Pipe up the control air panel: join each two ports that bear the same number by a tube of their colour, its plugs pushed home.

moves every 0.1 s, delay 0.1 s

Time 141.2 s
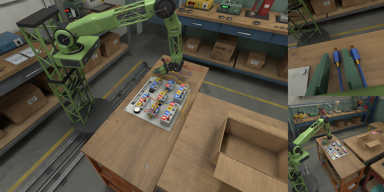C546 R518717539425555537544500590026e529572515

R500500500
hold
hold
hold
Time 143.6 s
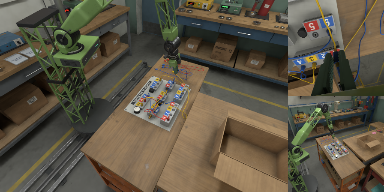C546 R562683485528596496544491589013e500515494

R531518455485501485500
R527525460486501487500
R520530471490501491500
R510531485
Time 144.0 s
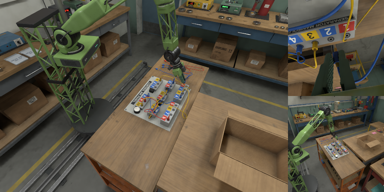C546 R575692466547585477544500590013e506526488

R503523495
hold
hold
R500500501
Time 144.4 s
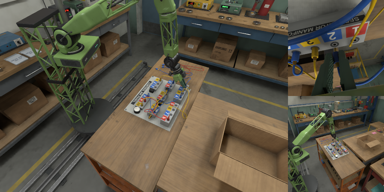C546 R577699464549584476544501590013e511535486

hold
hold
R500500500
R500501500499500500500
R500504500
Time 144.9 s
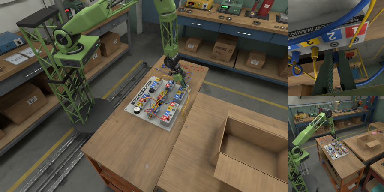C546 R577699464548584476544501590013e512536486

R500506500
R500508500
R500509500
R500511500
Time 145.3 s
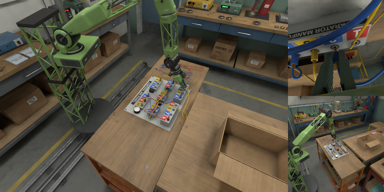C546 R577701464548584475544501590013e513538486

R499513500
R499515500
R500517500
R500513500
